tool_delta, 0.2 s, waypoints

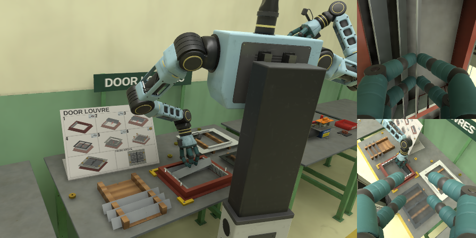R 504 69 1258, -76 65 0, 1 1 100, 30, tips 19 -23 131, 19 23 131, -19 23 131, -19 -23 131. L 115 631 1111, 28 89 -36, 52 -46 -72, 0, tips 18 7 130, 19 -7 131, -19 -8 131, -19 7 131. Base. Camera 685, 3 35 94, 100 -9 0

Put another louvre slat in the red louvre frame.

R500500500500500500501t500500500i500501501m500501501r500499501 L501503506525500501500t500494498i500511495m500505498r500494497 B500500499
